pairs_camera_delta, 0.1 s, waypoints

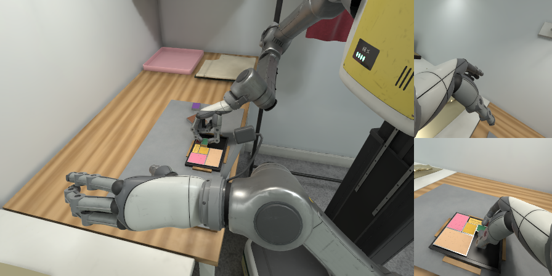R -6 12 772, -14 95 28, -96 -20 19, 5, tips 17 35 122, 18 66 124, 7 47 72, -11 45 64. L -134 56 359, -66 -13 74, 75 -13 65, 104, tips 9 10 133, 25 -112 135, 7 -113 135, -11 -113 131. Base. Camera 555, -1 -75 -66

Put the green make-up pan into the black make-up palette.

R: position x=-3 y=+5 z=+3 rotation rx=+0.6 ry=+0.1 rz=-0.2 grip=-4 thumb thumb_x=+0 thumb_y=+3 thumb_z=-1 index index_x=+0 index_y=-3 index_z=-1 middle middle_x=+0 middle_y=+0 middle_z=+0 ring ring_x=+0 ring_y=+0 ring_z=+0 | L: position x=+0 y=+0 z=+0 rotation rx=+0.0 ry=+0.0 rz=+0.1
